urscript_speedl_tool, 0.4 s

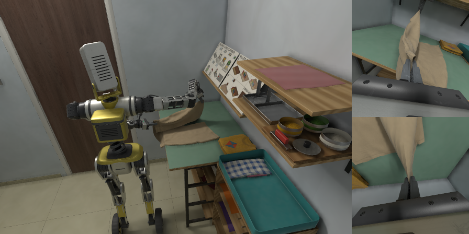R 186 827 1560, 38 91 18, -36 -3 93, 3. L -216 938 1409, 90 24 36, 38 -4 -93, 3. Base. Camera 1826, -3 53 85, 100 5 0

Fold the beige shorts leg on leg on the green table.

speedl(in_tool([0.019, -0.104, 0.039, -0.13, -0.06, 0.06]), a=5) # right
rq_move(243) # right
speedl(in_tool([-0.033, 0.073, 0.008, -0.01, 0.01, 0.44]), a=5) # left
rq_move(244) # left
set_base([0.000, 0.000, 0.000])
